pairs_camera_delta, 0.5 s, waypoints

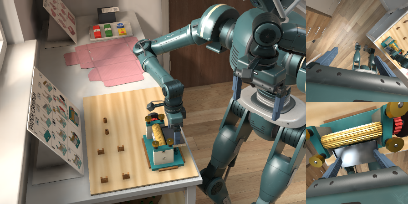R 82 123 1493, 5 81 58, -19 -57 80, 96. L 262 7 978, 4 81 58, -66 -42 63, 110. Base. Camera 1065, -4 -81 -58

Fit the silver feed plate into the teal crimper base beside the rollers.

R: position x=+0 y=+8 z=+6 rotation rx=+0.0 ry=-0.1 rz=+0.1 grip=+3 | base forward=+0 left=+0 turn_left=+0.0
